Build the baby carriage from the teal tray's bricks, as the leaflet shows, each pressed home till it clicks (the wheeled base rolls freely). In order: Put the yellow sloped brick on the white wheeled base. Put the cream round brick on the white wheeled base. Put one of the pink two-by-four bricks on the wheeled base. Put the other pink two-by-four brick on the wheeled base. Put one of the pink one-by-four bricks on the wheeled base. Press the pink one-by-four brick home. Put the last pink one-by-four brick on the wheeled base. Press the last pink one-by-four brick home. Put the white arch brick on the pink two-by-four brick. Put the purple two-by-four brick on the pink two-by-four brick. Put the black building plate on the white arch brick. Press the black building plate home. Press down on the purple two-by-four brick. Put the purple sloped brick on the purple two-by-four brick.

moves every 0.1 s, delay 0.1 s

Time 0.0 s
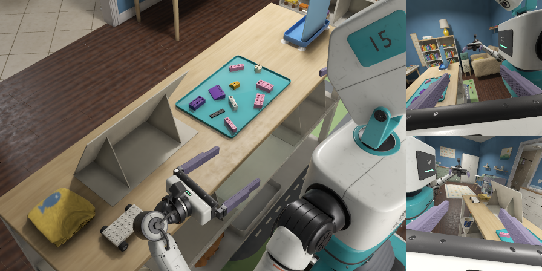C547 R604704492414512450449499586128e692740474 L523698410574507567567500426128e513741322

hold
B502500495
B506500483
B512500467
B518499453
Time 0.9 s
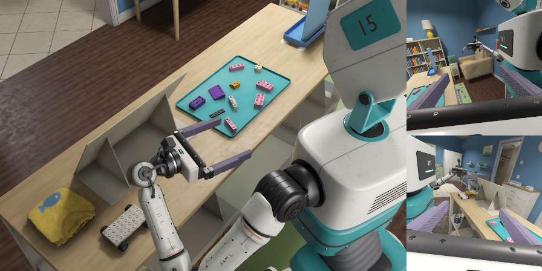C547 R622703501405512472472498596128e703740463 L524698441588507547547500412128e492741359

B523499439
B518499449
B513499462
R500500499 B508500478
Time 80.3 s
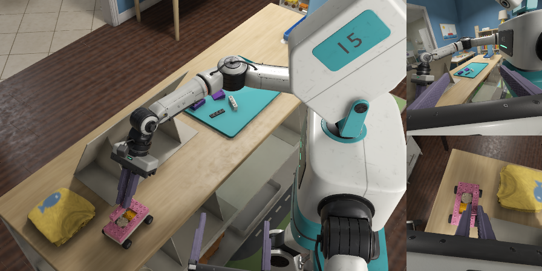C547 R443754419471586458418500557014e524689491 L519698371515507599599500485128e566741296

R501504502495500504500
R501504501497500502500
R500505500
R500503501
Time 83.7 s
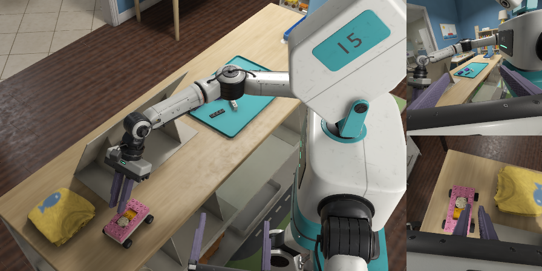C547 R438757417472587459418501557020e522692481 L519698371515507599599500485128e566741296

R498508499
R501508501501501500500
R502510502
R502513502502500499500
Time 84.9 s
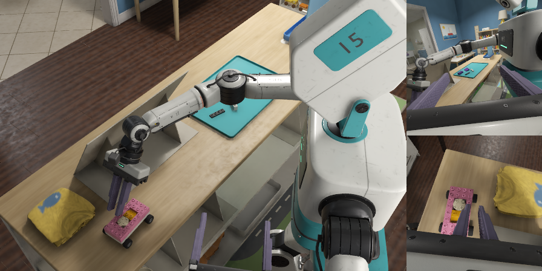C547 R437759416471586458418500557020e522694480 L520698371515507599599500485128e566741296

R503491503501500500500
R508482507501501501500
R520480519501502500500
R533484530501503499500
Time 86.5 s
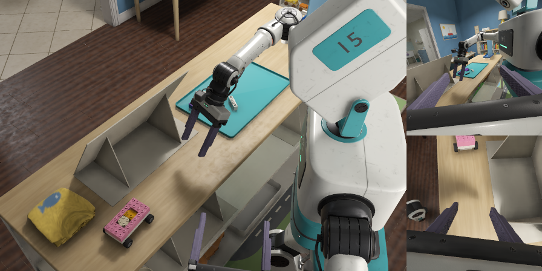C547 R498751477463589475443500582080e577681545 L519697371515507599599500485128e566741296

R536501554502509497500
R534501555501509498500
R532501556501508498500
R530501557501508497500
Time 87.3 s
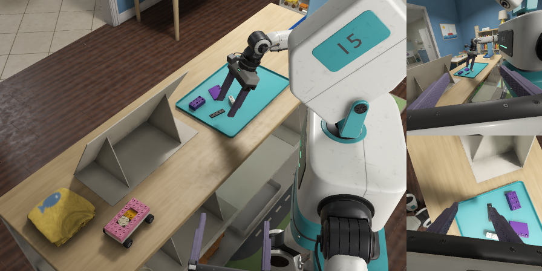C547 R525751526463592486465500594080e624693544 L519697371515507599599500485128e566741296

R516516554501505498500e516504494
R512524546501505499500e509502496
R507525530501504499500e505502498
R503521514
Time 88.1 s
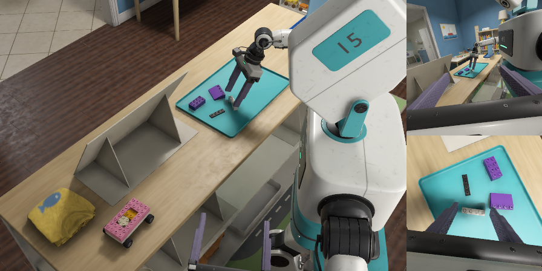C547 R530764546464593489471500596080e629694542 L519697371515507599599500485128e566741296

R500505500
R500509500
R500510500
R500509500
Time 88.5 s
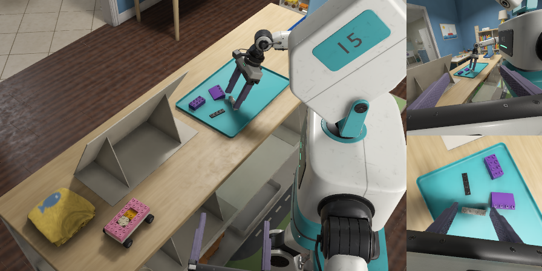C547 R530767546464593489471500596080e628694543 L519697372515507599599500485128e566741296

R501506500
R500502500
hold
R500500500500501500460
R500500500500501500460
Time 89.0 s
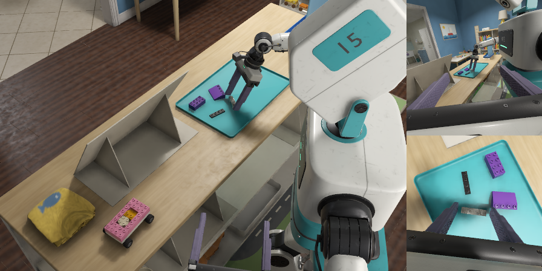C547 R531768546464593489472500596080e628694543 L519698371515507599599500485128e566741296

R500500500500500500460
hold
hold
R500500500500500500460
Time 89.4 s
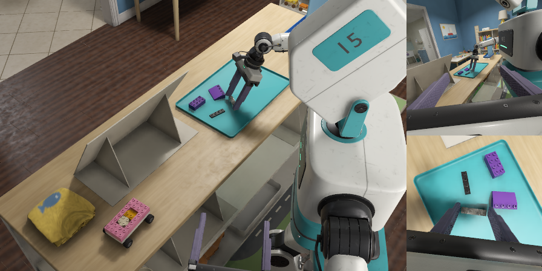C547 R531768546464593490472500596063e628694543 L519698371515507599599500485128e566741296

R500500500500500500490
R500500500500500500490
R500500500500500500490
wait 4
R500489500
R500476498
R496464488500498500500
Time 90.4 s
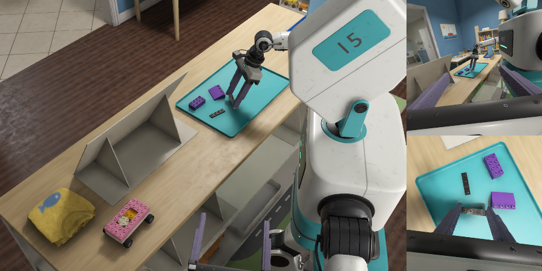C547 R531763546464593490472500596062e629694542 L519697372515507599599500485128e566741296

R492458476500497499500
R486465461500495499500
R481478448500494500500
R477490442499493500500
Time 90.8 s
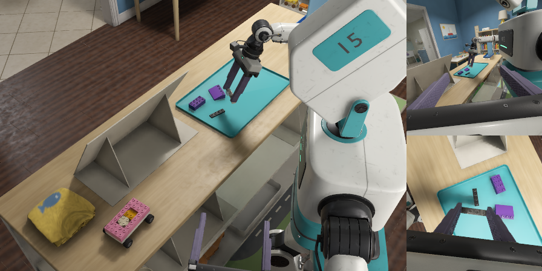C547 R525749530465593488466499594062e623692545 L519698372515507599599500485128e566741296

R476496441499492500500
R475500441499491500500
R473500441499491501500e449486504
R471500442499491501500e443482500
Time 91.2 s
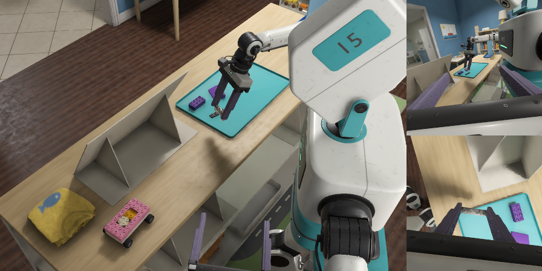C547 R513748504467593483454500589062e603686548 L519697372515507599599500485128e566740296

R471500443500490501500e441482496
R470500444500490500500e437483489
R468500444499490500500e437485483
R466499445499490501500
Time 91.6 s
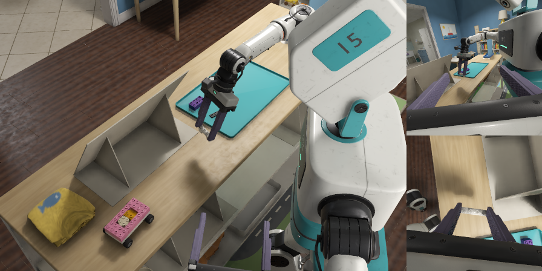C547 R500748480471593479442500581062e575678544 L519698372515507599599500485128e566741296

R465499446499490501500
R464500448500490501500
R462500449500491501500
R460499450499491501500e453497459
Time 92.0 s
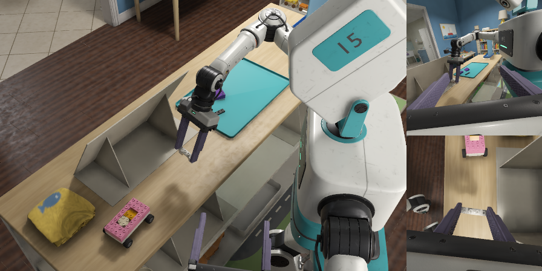C547 R484748456474593475430500572062e550676530 L519698372515507599599500485128e566741296

R459499450499491501500
R457500452500492501500
R457502454500493501500
R457505458499494502500
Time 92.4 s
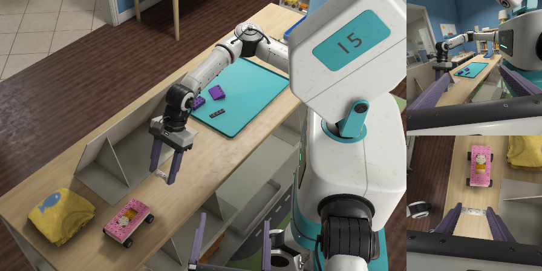C547 R466748435478593471422501562062e532678509 L519698372515507599599500485128e566741296

R461509463499495502500
R471512475500497502500
R483514487
R491509497500499501500
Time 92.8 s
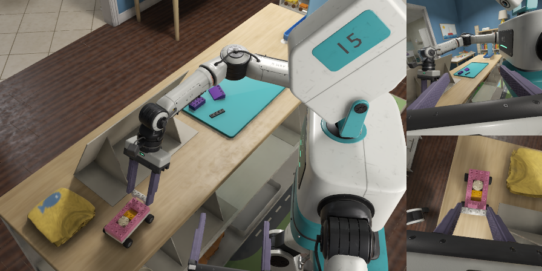C547 R454753423479593470419500558062e524683493 L519698371515507599599500485128e566741296

hold
R499500501
hold
R500501501
R501503501
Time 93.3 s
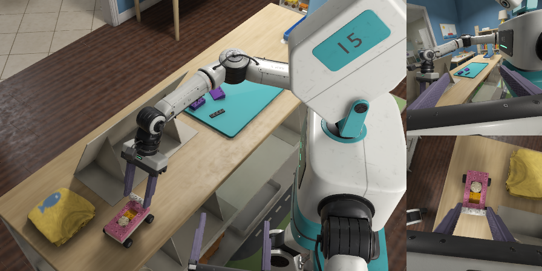C547 R453754423479593470418500557062e524684492 L519698371515507599599500485128e566741296

R502506501
R502507500
R501507500
R501509501
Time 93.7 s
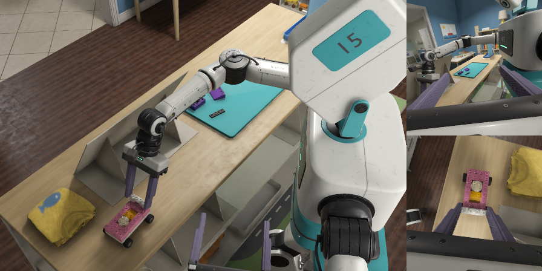C547 R454756423478593470418500557062e524685493 L519697372515507599599500485128e566741296

R501509501
R502509501
hold
hold
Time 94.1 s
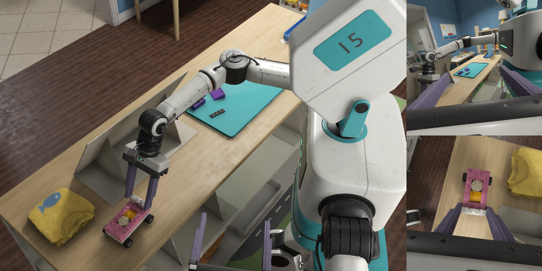C547 R454756423478592469418500557062e524685493 L519697371515507599599500485128e566741296

R501505501
R500501500501500499510
hold
R500500500
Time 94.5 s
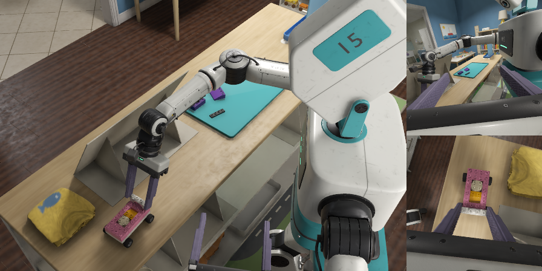C547 R454756423478593469418500558062e524685493 L519698371515507599599500485128e566741296

hold
hold
hold
hold
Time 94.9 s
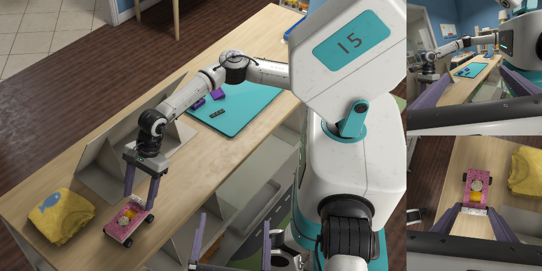C547 R454756423479593470418500558072e524685493 L519697371515507599599500485128e566741296

hold
R500489500
R501477503500502501500
R511474516500510502500
R524479532499519502500
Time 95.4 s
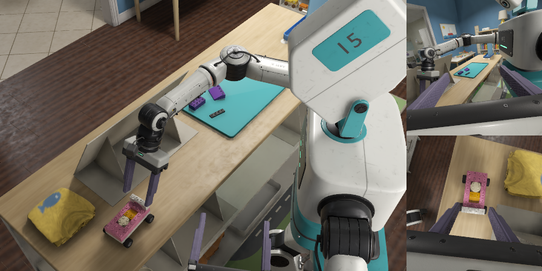C547 R456749426475592471422499563072e526680497 L519698371515507599599500485128e566741296

R532489545498527503500
R537499551498531504500e533477550
R540504554499532504500
R541504555499532504500
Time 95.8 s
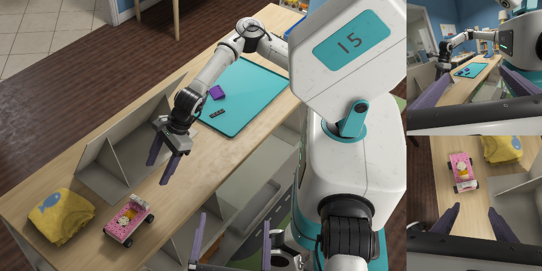C547 R471746447459590484456496590072e540670519 L519697371515507599599500485128e566741296

R541505555499533504500
R541505555499533503500
R541504556499532503500e533502528
R541504557499531503500e535504526
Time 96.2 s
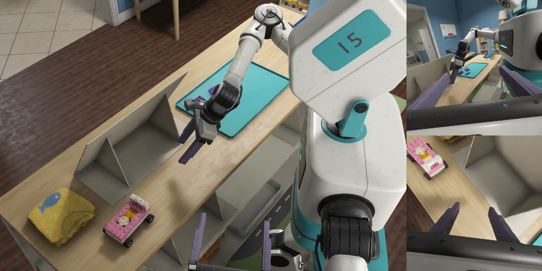C547 R489748470450586504503498600072e555670533 L519697371515507599599500485128e566741296

R540504558500529503500e538508526
R538505560500527503500e542511523
R535504561500524502500
R534504562501521501500
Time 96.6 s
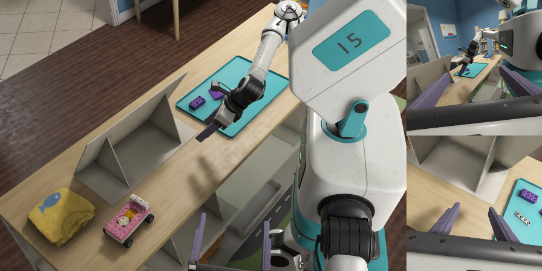C547 R506749495450584522542501591072e575676544 L519698371515507599599500485128e566741296

R532504563501518501500
R528505563501515500500
R518506565501513500500
R504508564501511500500
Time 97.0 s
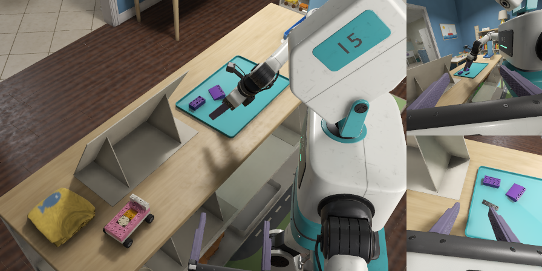C547 R518751522456583533562501579072e604687548 L519697371515507599599500485128e566741296

R481510555501508500500
R461511544
R452512534e462485500
R455513526501501500500
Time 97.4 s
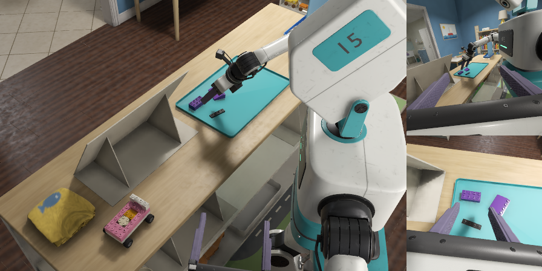C547 R505756543459583537567501574072e599685549 L519697372515507599599500485128e566741296

R469516513
R485519502
R495512498
hold
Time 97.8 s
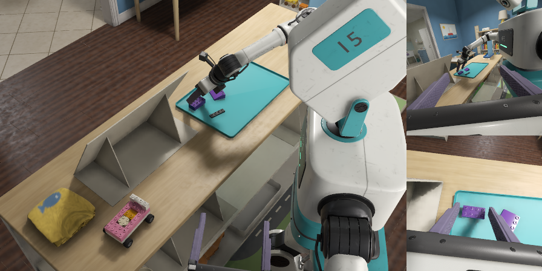C547 R496763546459583538568500573072e590684548 L519698372515507599599500485128e566740297

R500501499
hold
R500501500
R499506502500499500500
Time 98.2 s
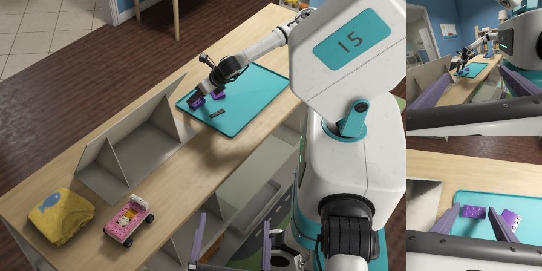C547 R496763546459583538568500573072e590684548 L519698371515507599599500485128e566740297

R499513503
R500516502
R500514501
R500508500
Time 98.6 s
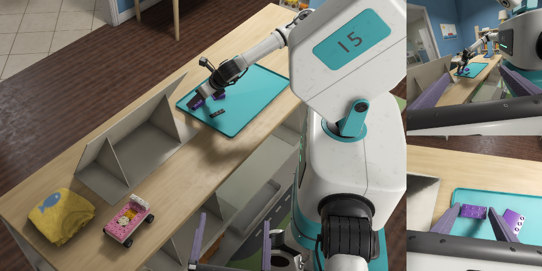C547 R496769547459583538567500574072e589685548 L519698372515507599599500485128e566740297

hold
hold
R500500500500499500460
R500500500500499500460
R500500500500500500460
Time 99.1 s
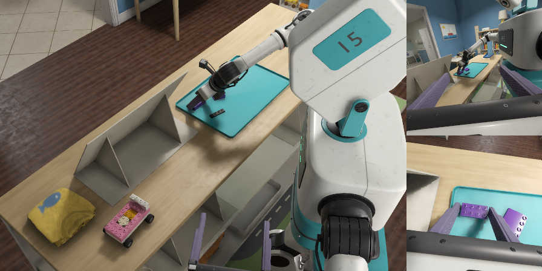C547 R496770547458583537567500575072e589685548 L519698371515507599599500485128e566740297

R500500500500500500460
R500500500500500500490
R500500500500500500490
R500500500500500500490
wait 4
R501488501
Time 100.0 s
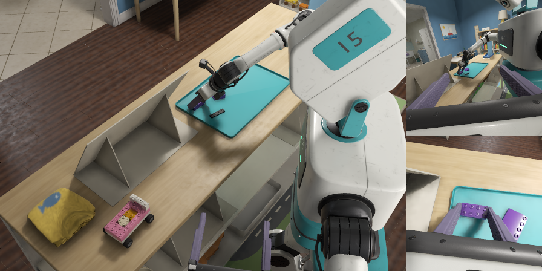C547 R496770547458583537567500575063e589685548 L519698371515507599599500485128e566740297

R504476500
R517469493
R531468485
R543473476
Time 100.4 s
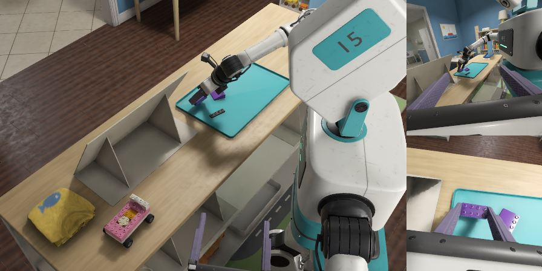C547 R501759545458583537566500575063e599685549 L519698371515507599599500485128e566740297

R548480468
R537485456500497499500
R520488445500493499500
R499491439500490499500
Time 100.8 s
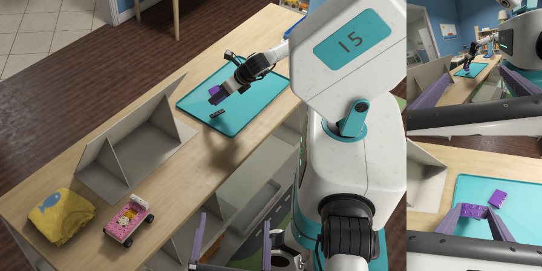C547 R518750529456582536564501577063e607687548 L519697372515507599599500484128e566740297

R482494437500488499500e436475497
R472496437500487499500e427470491
R469496439500485499500e432476484
R467497440499483500500e441482479
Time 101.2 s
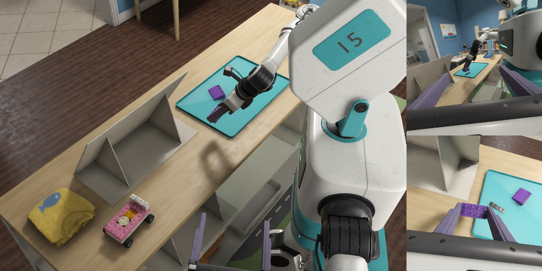C547 R509748502451583528549499587063e577676545 L519698371515507599599500485128e566741296

R465497440499481500500e448485477
R463497441499479500500e455490475
R462498442499477500500e462493475
R460499444499475501500e468496476
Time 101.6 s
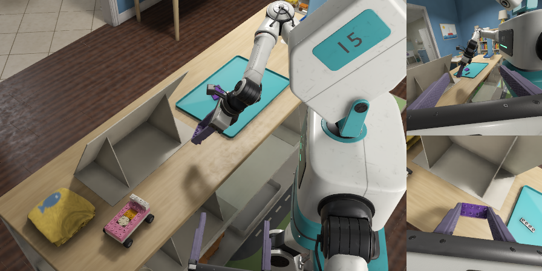C547 R494746476446583513522499597063e556671533 L519698371515507599599500485128e566741296

R459498444498474501500e471499475
R459498444498474501500e473501475
R459499444499474501500e473503473
R459498445499474501500e473505470
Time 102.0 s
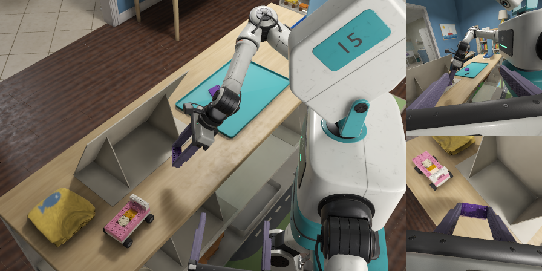C547 R476746452445583492485500599062e542670521 L519698372515507599599500485128e566741296

R459498445499474501500e474508469
R459498445499475501500e474511465
R460499446499475501500
R461498447499475501500
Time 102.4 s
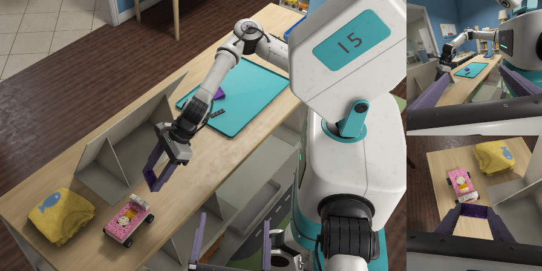C547 R458746428453584472449500586062e530675505 L519698372515507599599500485128e566741296

R461498450499476501500
R466500456499479502500
R471503463499482502500
R479508474500487502500
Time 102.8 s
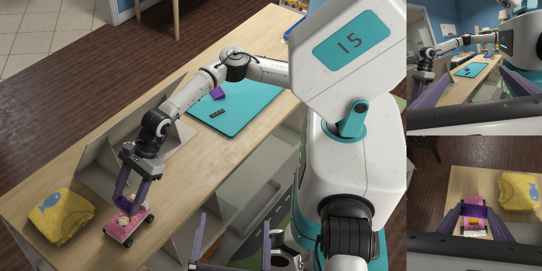C547 R444745407465583457423501564062e522685483 L519698371515507599599500485128e566741296

R489517488500494501500
R495517498
R497509502500500501500
hold
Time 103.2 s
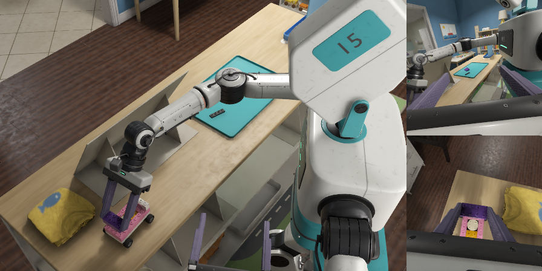C547 R439751401469583454418500557063e521690476 L519698372515507599599500485128e566741296

hold
hold
R500506501499500500500
R500511501498499501500
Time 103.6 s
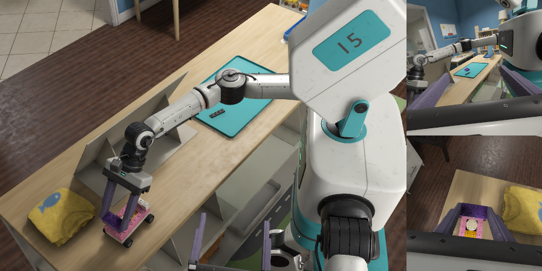C547 R439752402468583454418500557063e521691477 L519697371515507599599500485128e566741296

R500512501
R500509501
R500508500
R500508500
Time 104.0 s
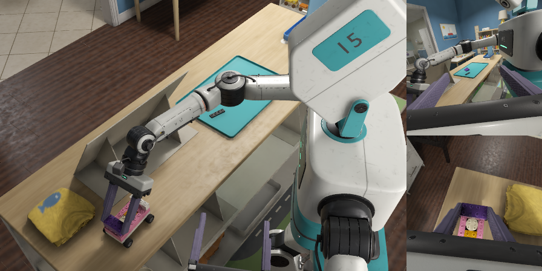C547 R439756402468582452417500556063e522694477 L519697371515507599599500485128e566741296

R501508501501500499500
R502508501
R502511501502500499500
R502515501502500498500
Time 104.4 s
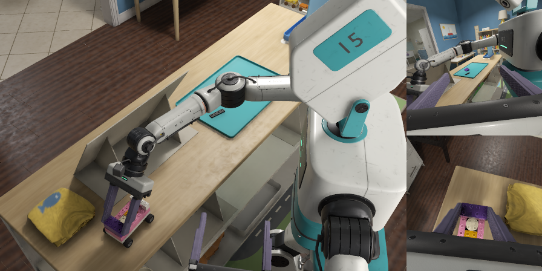C547 R439757402468582452417500556063e522694477 L520697372515507599599500485128e566741296

R503518502
R503520502503500498500
R504521502
hold
